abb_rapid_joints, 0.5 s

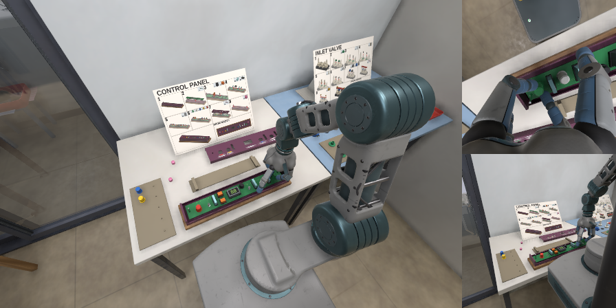R joints 93 -87 14 133 0 33 -28, 335 -194 70, 0 0 -100, 92 38 1, 13, tips 0 -16 157, 98 0 156, 0 16 157, -97 0 156. Torso joints 594. Base. Head -23 52. Camera 9 134 758, 56 -24 -79, -39 -92 0
MoveAbsJ [93.3,-87.3,14.0,132.7,-0.3,33.1,-28.3], vmax, fine, tool0;
g_MoveTo 13.2;
Set_thumb [0.0,-16.3,156.9];
Set_index [97.6,0.0,155.8];
Set_middle [0.0,16.0,157.0];
Set_ring [-97.4,0.0,156.1];
Set_torso [593.7];
Set_base [0.0,0.0,0.0];
Set_head [-22.7,52.4];

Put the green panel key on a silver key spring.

MoveAbsJ [93.1,-87.0,15.6,133.0,-0.3,31.2,-28.4], vmax, fine, tool0;
g_MoveTo 0.1;
Set_thumb [0.0,-8.9,153.4];
Set_index [97.3,0.0,156.0];
Set_middle [0.0,4.0,150.7];
Set_ring [-97.3,0.0,156.2];
Set_base [-0.1,0.0,0.0];
Set_head [-22.6,52.4];
